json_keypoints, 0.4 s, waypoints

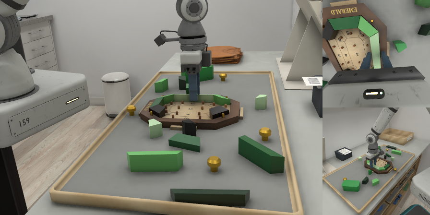R 455 281 48, 0 0 -100, -28 96 0, 31. Camera 832 -497 340, -50 79 -35, 86 51 -7
{"arm": {"points": [454.9, 280.6, 167.6, 462.2, 256.2, 47.6, 447.7, 305.0, 47.6]}}

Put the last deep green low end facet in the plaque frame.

{"arm": {"points": [455.1, 280.9, 177.6, 463.0, 254.0, 57.6, 447.1, 307.6, 57.6]}}
